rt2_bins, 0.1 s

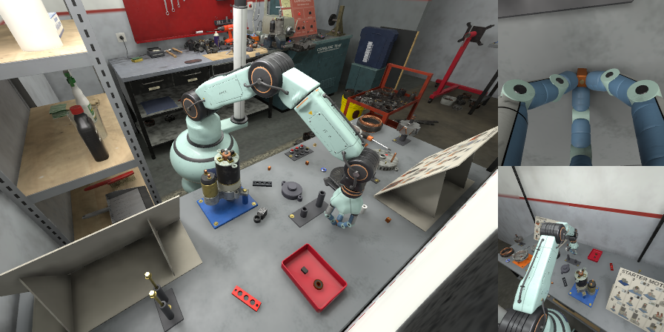R 587 196 23, 0 0 -100, 58 82 0, 6, tips 0 -12 146, 11 7 146, -6 4 146. Base. Camera 802 -302 658, -64 41 -65, 55 84 -1

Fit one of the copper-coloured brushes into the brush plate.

0 128 128 130 128 128 128 255 128 128 128 128 128 128 128 128 128 128 128 128
